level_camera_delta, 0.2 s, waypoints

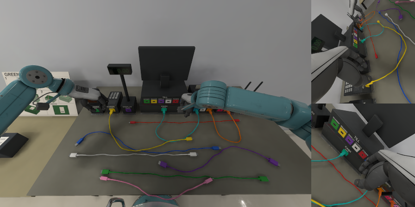R 143 391 326, 4 100 0, -9 0 100, 26, tips 15 26 124, 22 68 126, 5 67 126. L -268 365 324, -3 100 9, -94 0 -34, 26, tips 15 -26 124, 21 -68 126, 4 -67 126. Base. Head 0 46. Camera 518, 0 72 70, 100 0 0

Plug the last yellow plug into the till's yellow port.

R500499500500500500501t499500500i500500500m500500500 L500500499500502500501t500500500i500500500m500499500 B454486501 E500500
